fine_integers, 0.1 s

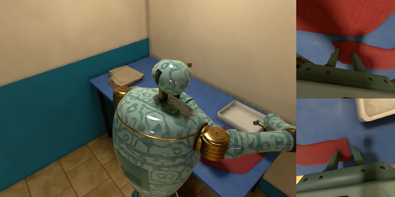R 518 -390 818, -9 2 -100, 96 -26 -9, 40. L 280 -169 824, 0 0 -100, 32 -95 0, 41. Base. Camera -451 -370 1778, 61 52 -61, 63 -78 -4
51827,-39001,81810,-24315,-18700,921,4025,27999,-16877,82395,30950,5166,-19,4051,0,0,0

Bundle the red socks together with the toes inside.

51823,-38971,81696,-24314,-18709,915,4026,27904,-16923,82151,30950,5169,-25,4051,-2,-4,0
